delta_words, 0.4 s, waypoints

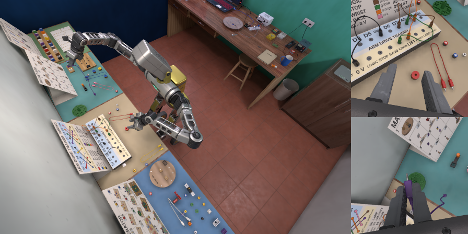R -626 830 808, -57 80 -17, 16 31 94, 11. L -231 1017 470, -73 67 9, 12 0 99, 40. Base. Camera 1245, 7 88 47, 100 -8 0

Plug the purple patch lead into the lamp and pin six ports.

R right 93 up 43 near 86 tipnear 8 ccw 6 tipright 1 close 11 L right 0 B500500500
